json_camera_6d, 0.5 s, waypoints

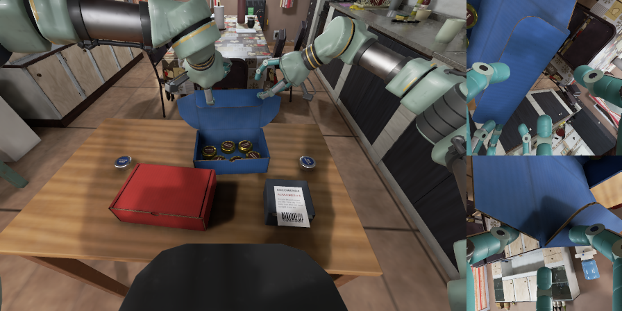R 100 -219 616, -65 23 72, -75 -9 -65, 58, tips 0 -37 147, 30 20 146, -32 18 147. L -65 -207 541, 1 -3 100, -90 -43 -1, 72, tips 0 42 147, 41 -24 147, -37 -21 146. Base. Head 0 45. Camera 517, 0 -70 -71
{"right": {"position": [0.100, -0.219, 0.616], "rotation": [0.081, 0.969, -0.232, -0.752, -0.093, -0.653], "gripper": 0.058, "thumb": [0.000, -0.037, 0.147], "index": [0.030, 0.020, 0.146], "middle": [-0.032, 0.018, 0.147]}, "left": {"position": [-0.065, -0.207, 0.541], "rotation": [-0.431, 0.902, 0.030, -0.902, -0.431, -0.006], "gripper": 0.072, "thumb": [0.000, 0.042, 0.147], "index": [0.041, -0.024, 0.147], "middle": [-0.037, -0.021, 0.146]}, "base": [0.000, 0.000, 0.000], "head": [0.001, 0.785]}

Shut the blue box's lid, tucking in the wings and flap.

{"right": {"position": [0.098, -0.218, 0.618], "rotation": [0.087, 0.969, -0.231, -0.756, -0.087, -0.648], "gripper": 0.058, "thumb": [0.000, -0.037, 0.147], "index": [0.035, 0.016, 0.147], "middle": [-0.032, 0.019, 0.147]}, "left": {"position": [-0.113, -0.246, 0.568], "rotation": [-0.121, 0.986, -0.117, -0.877, -0.051, 0.478], "gripper": 0.054, "thumb": [0.000, 0.034, 0.146], "index": [0.029, -0.017, 0.146], "middle": [-0.028, -0.016, 0.146]}, "base": [0.000, 0.000, 0.000], "head": [0.000, 0.785]}
